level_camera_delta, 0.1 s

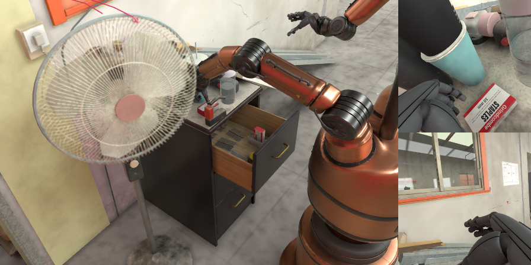R 308 625 1358, -84 45 29, 17 -29 94, 81, tips 13 -10 103, 18 89 104, 3 90 105, -11 90 102. L -43 928 1306, 25 97 -1, 60 -17 -78, 42, tips 13 -2 104, 13 -76 105, 5 -37 63, -9 -34 56. Camera 1245, -4 64 76, 100 7 0

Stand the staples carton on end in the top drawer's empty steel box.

R500500500 L500503499500500500499t500500500i500500500m500500500r500500500
